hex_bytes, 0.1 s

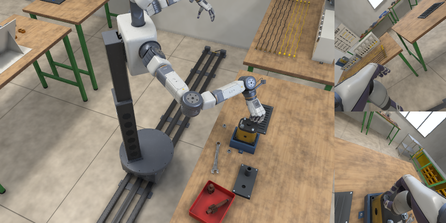R 436 1189 1044, 0 100 1, 50 1 -87, 5, tips 17 32 124, 16 59 126, 7 45 63, -10 43 56, -22 42 51. L 255 1154 2054, 0 100 0, -92 0 39, 96, tips 15 10 123, 21 -103 125, 4 -104 126, -13 -104 122, -29 -103 103. Base. Camera 1372, -2 73 69, 100 3 0

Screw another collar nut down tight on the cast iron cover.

7FD7FC7FF805808A9AFFF7FA7EF8087F481280D800800800800800800800800800800800800800800800000800800800800800800800800800800800800800800800800800800
